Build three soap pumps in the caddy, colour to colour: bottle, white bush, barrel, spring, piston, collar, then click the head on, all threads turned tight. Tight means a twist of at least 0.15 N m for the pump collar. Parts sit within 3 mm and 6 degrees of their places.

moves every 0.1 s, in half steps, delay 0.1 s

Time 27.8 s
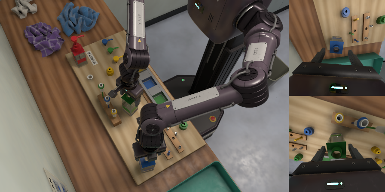C562 R491759385500600500424500565070e498661455 L510750319500600500596500526075e577654342

hold
hold
R501490504
R502476506
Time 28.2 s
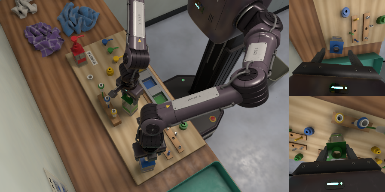C562 R491759385500600500424500565054e498661455 L510750319500600500596500526075e577654342

R508464506500494500500
R517460507498484501500
R524462511498476501500
R532472515496470501500
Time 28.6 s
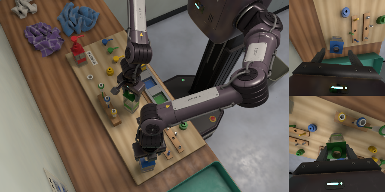C562 R494751386499600499418500557054e497655458 L510750319500600500596500526075e577654342

R538478513496464501500
R538480513496462501500
R538482513497462503500
R538482515497462503500
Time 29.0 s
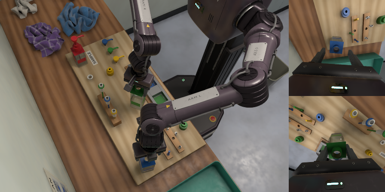C562 R502746388498600496405500532054e495650461 L510750319500600500596500526075e577654342

R538482515499464503500e504476505
R538482513497464503500e506474505
R538482515497462503500
R538482515497462503500
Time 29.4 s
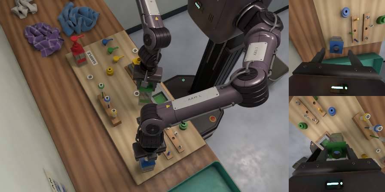C562 R509743391498600494400498507054e496645463 L510750319500600500596500526075e577654342

R538482513497464503500
R538484513499464503500
R538488513499462503500
R540498515497462505500
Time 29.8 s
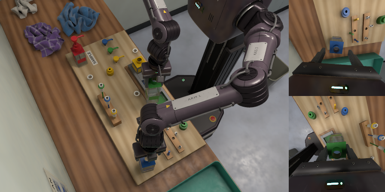C562 R517740393498600491402496479054e496641464 L510750319500600500596500526075e577654342

R536508514497466505500e511490494
R531518513497470503500
R524524509497476503500
R515524508499486503500
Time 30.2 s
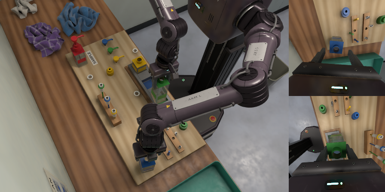C562 R525744395497599488412491454054e498640463 L510750319500600500596500526075e577654342

R508520506500494500500
R503512503500498500500
R501506502
L503498503
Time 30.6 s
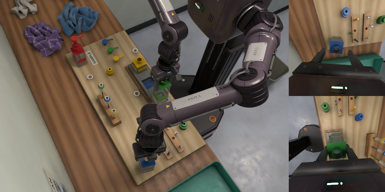C562 R526747395497599488413491451054e498641462 L509750319500600500596500526075e577654342

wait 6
R501498502
hold
hold
hold
hold
hold
R504500513498498501500 L500504500
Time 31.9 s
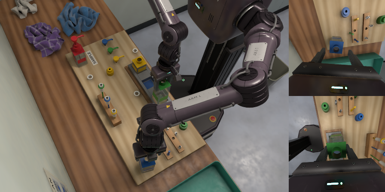C562 R526747395497599488413491451054e498641462 L510750319500600500596500526075e577654342

R507502523498496501500 L499512498
R507506523 L500518500e489528499
R505508517 L501522502
R503510510 L503528501
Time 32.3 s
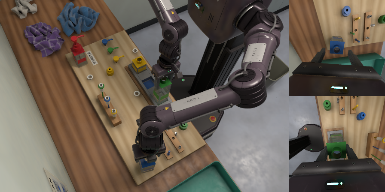C562 R527748399497599487414491450054e497642463 L509753318500600500596500526075e576658342

R502508508 L501530504
R503504510 L503534503
R502502514502500499500 L501538504
R500506506506500498500 L501528504
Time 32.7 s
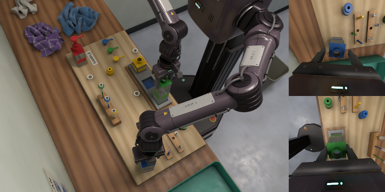C562 R527750400497599487414491450054e496642463 L509760318500600500596500526075e575661342

R499512496511500496500 L501516504
R498522488518500496500
R498526486518498496500 L503500503
R499522490510498497500 L503498503
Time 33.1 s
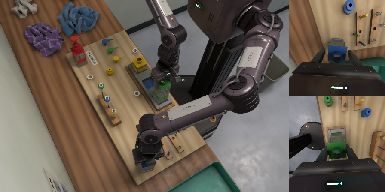C562 R527753399499600495414496450055e499645459 L509765318500600500596500526075e574664342

R499516498502500499500
hold
R501500504
R501500502
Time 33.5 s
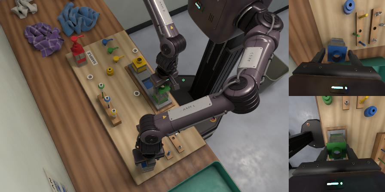C562 R526757397500600500414500449055e500648456 L509765318500600500596500526075e574663342

hold
hold
hold
R501500502498500501511 L501498504500500500474
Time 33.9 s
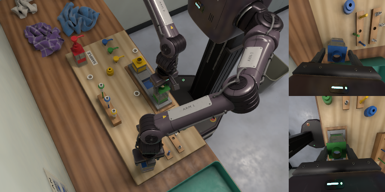C562 R526757397500600500414500449054e501648456 L509765318500600500596500526075e574664342

hold
hold
hold
hold
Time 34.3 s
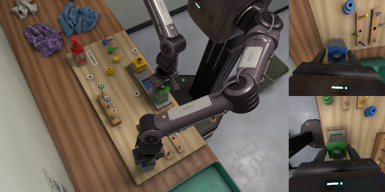C562 R526757397500600500414500449065e501648456 L509765318500600500596500526057e574664342

hold
R501498504
hold
R501490504 L501488504
R501478504e505484503 L501474504
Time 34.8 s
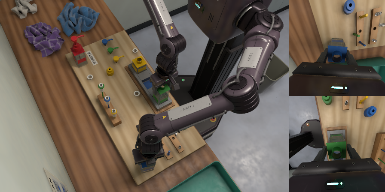C562 R526757397500600499414499449065e500648456 L509765318500600500596500526054e574664342

R501456504 L499460511
R501432504 L493452523
R499424511500500500476 L485456545500498500500
R495434523 L477468568501496502500
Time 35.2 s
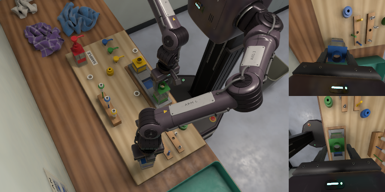C562 R526746397500600499414499449065e501642459 L508757321500600500596500527054e575660342

R486454536 L473480586501494504500
R480476550e482478541 L471484599501492504500
R476500564e473488546 L473486607501492504500
R470520579e464502553 L479486612501492504500
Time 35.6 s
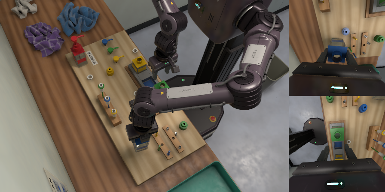C562 R523738405500600499414499449044e498635467 L502753340497600501595502532054e574658343

R468534590e460510561 L485486612501492504500
R466540597e460514567 L489486612501492504500
R464540597500502500500e463514570 L496486613503492503500
R464540597e468514573 L504488612503492503500
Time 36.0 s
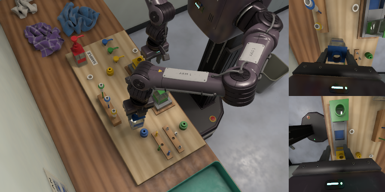C562 R516745425500600499414499449041e489636481 L498750365494600501593505537054e571658345

R464540597e473516575 L510486612501492504500e472492519
R464538599 L516486610501492504500e470482524
R466538592e476532585 L522486610503492503500e470486524
R470536583e476558589 L528486609503492501500
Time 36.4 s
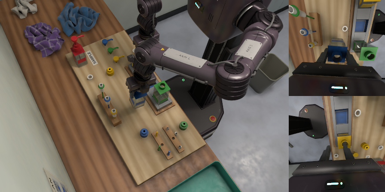C562 R507754446500600499414499450041e483639498 L501747389491600502590507543054e566655348

R472544576e479580593 L532488603503492501500
R472558572e487592592 L535490598503492503500
R475566567e498594587 L535498583501494504500e470486531
R478566564e509586581 L531514566501496502500e472484530
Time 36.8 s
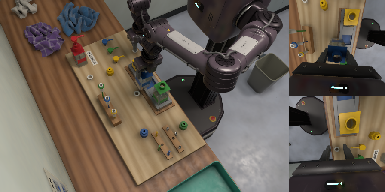C562 R501766462500600499414500450041e479655520 L508745411489599503587508549054e560655353

R481558554e514564565 L525524545503496501500
R486542536e510536539 L516528524
R493526517 L509524508
R498514507 L504516499
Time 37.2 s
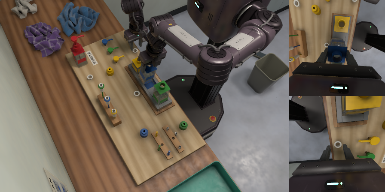C562 R497777473500600499414500450041e482669534 L512750420488599503586508550054e555655358

R501508504
L503500501
hold
hold
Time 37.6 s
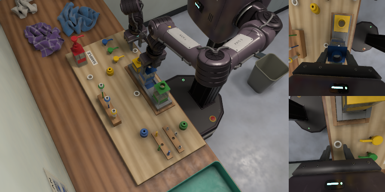C562 R496779474500600499414500450041e482670535 L512752420488599503586508551054e554656358

hold
hold
L503498497
R503498497 L503500495
R505498494 L505500494
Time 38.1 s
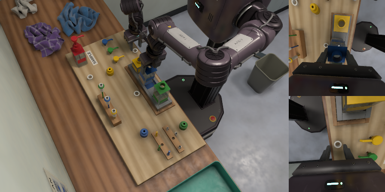C562 R496779473500600499414499450041e482670535 L512752420488599503586508551054e554656358

hold
hold
hold
hold
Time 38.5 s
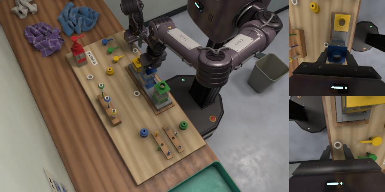C562 R497779473500600499414499450041e482670534 L512752419488599503586508551054e554656358

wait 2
R499504498502502499500 L511502496
R499510496 L521508493
R499516496 L521510493
R501518497e500516492 L518510496
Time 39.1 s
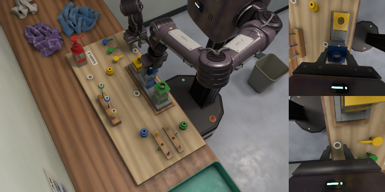C562 R496780473500600500413500451041e481671533 L514753419488599503586508551054e555657357

R503514501e502520499 L512510498
R503510501e503518501 L508508500
Re502510499 L510504497
L511502496
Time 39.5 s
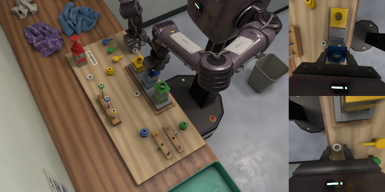C562 R496784472500600500413500451041e482674533 L516756418488599503586508551054e556658356

L506508498498500494500
L498512501496500489500
L492522502495500483500
L490528503495500483500
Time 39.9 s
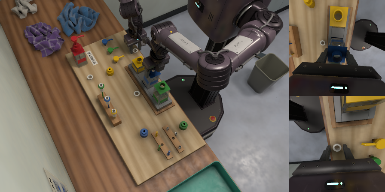C562 R496784472500600500413500451041e482674533 L516757418492600503586506551054e554659357

R502498499 L494524502497500490500
L498514501499500498500
L502506499
hold
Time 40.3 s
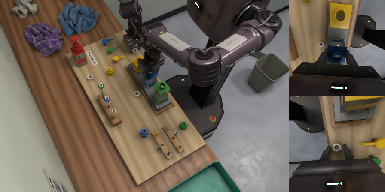C562 R496784472500600500413500451041e482674533 L514763418500600500586500551054e549662362

hold
hold
hold
hold
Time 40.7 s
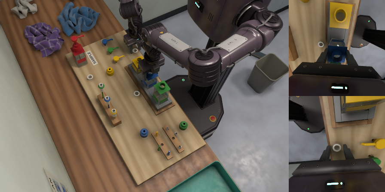C562 R496784472500600500413500450041e482674533 L514763418500600500586500551054e549662362

hold
R503498501 L503498501
hold
hold
L502498499
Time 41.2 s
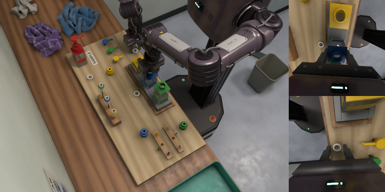C562 R496784473500600500413500451041e482674534 L514763419500600500586500551054e549662362

hold
R502500499501500502476 L502500499500500500511
hold
hold
R504498499
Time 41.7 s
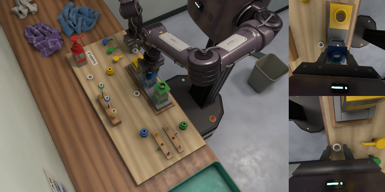C562 R496784473500600500413500450041e482674533 L514763419500600500586500551054e549662362

hold
hold
hold
hold
R502490499 L504490499
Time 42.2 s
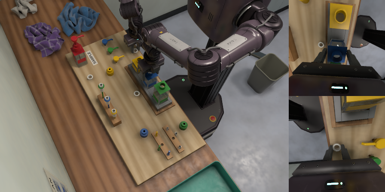C562 R496784473500600500413500451027e482674533 L514763419500600500586500551065e549662362

R502476499 L504476499
R505458490 L502456499
R507440475 L502434499e510454499
R510426457 L498424494500500500466e513440502
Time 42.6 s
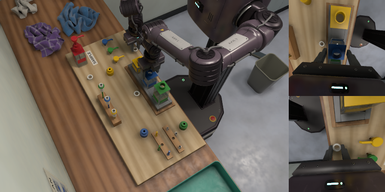C562 R496779472499600500413499451027e482672534 L514758419500600500586500551065e550659362

R512414444 L491432484e516436505
R512410439 L480452471e514448506
R514410439e492434442 L468474458e510474499
R513420441e497418438 L455492443499500498500e504494499
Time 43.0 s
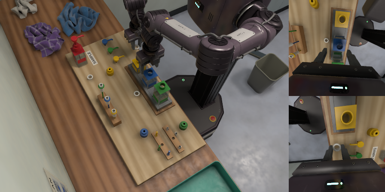C562 R498761461499600500413499450027e479665526 L511744415500600500586500550065e554646362

R510440446e502436445 L444506428e498504501
R510468446e500470448 L435510420498500501500e492508502
R512494444 L432512419498500501500e485512511
R512516452 L430512417497500499500e480520515
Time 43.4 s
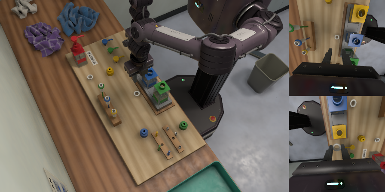C562 R500748448499600500413500451027e479652513 L499744401501600499586499550031e554646362

R508530466 L432512417
R505530482 L435512420
R504520492 L439510425498500501500
R502510499 L449512438
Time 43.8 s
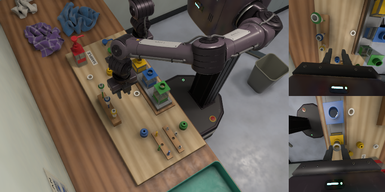C562 R501753440500600501413500451027e478654503 L483747382502600499586499550031e549650366

L463522457498500501500
L479526473
L491520486
L498512494
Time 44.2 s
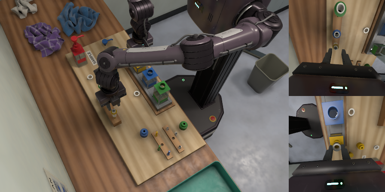C562 R501755440500600500413500451027e478655503 L474752372503600498586498550031e544656372

L503506497
L504502501
R503500501
L503500501
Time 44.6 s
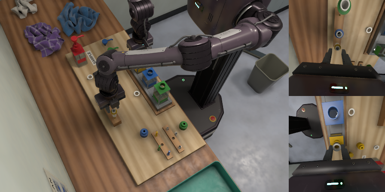C562 R501755440499600500413500450027e478655503 L473754371503600498586499550031e543658373

hold
hold
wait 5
L506498500
hold
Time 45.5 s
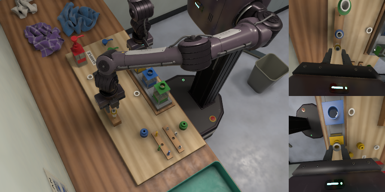C562 R501755440500600500413500451027e478655503 L473754371502600498586499550031e543658372

L504498501
hold
hold
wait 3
R502502499499498498500 L507506502498500501500
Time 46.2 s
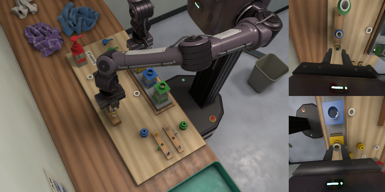C562 R501755440500600500413500451027e478655503 L473754371502600498586499550031e543658372

R503506501 L509512503497500503500
R503508501 L507518502
R503510501 L504520501
R502514499 L503520501
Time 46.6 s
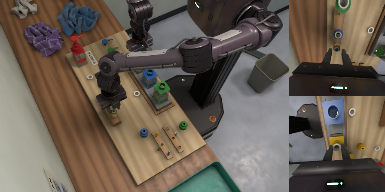C562 R501756440500600500414500450027e478656503 L474757371501600496586501550031e544659371

R502514499 L503514501e494522506
R503514501 L504508501e494518508
R503518501 L504504499e495514506
R503520501
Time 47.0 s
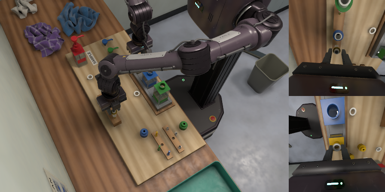C562 R501759440500600500414500450027e478658502 L474760371501600496586501550031e543662371

R503524501
R503526501
R503522501
R503510501
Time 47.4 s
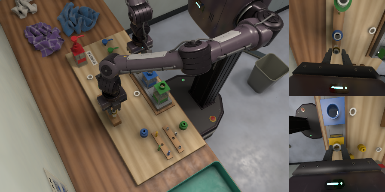C562 R501759440500600500414500450027e478658502 L474760371501600496586501550031e543663371

R503500501
R503496501
hold
hold
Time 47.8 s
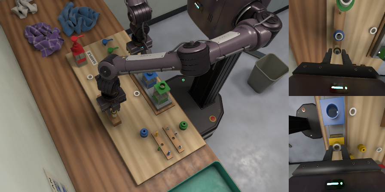C562 R501759440501600500414501450027e477658502 L473761371501600496586501550031e543663371

hold
R503498501
hold
hold
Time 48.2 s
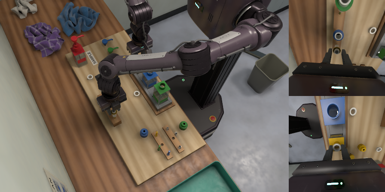C562 R501759440500600500414500450027e478658502 L474760371501600496586501550031e543662371

R501498502 L503502503
hold
hold
hold
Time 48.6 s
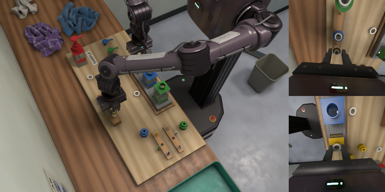C562 R501759440501600500414500450027e477658503 L474761371501600496586501550031e543663371

R503500501500500500510 L504498499500500500478
hold
L504498501
R502498499
hold
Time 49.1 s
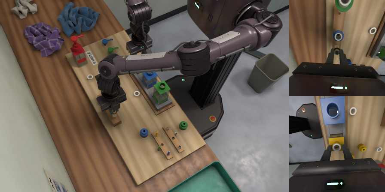C562 R501759441501600500414501450037e477658503 L474761371501600496586501550016e543663371

hold
R503492501 L504490501
R503478501 L504478501
R497462505e504474511 L503456501
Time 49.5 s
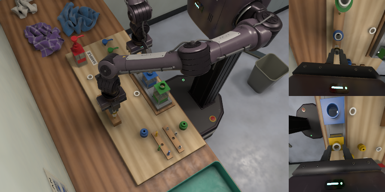C562 R501758440501600500414501450037e478658503 L474759371501600496586501550016e543662371

R487450512 L503434501
R470452526 L507428510
R451462543 L514438523
R433468555 L520452544
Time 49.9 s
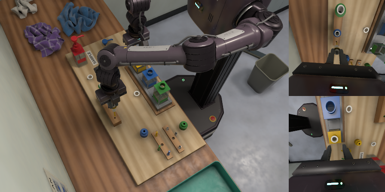C562 R494747446501600500414500450037e479652513 L475745373501600496586501550016e546653370

R423468562e515484575 L530462568
R420468565e524470568 L535466585502500499500e507468502
R420466565501500502500e524474562 L540466592e506462511
R427468561e520490550 L543466597e503466516
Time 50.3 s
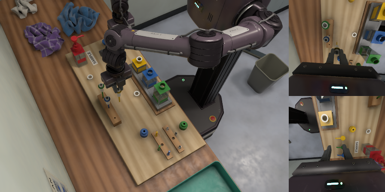C562 R478741458501600499414500450037e482648526 L480738388501600497586501550016e548648369

R433476555e515500539 L541466598503500501500e503464522
R444488543501500502500e510504524 L541466598e500468525
R458504532 L541466596504500499500e499466530
R472512524 L543466596e497466537
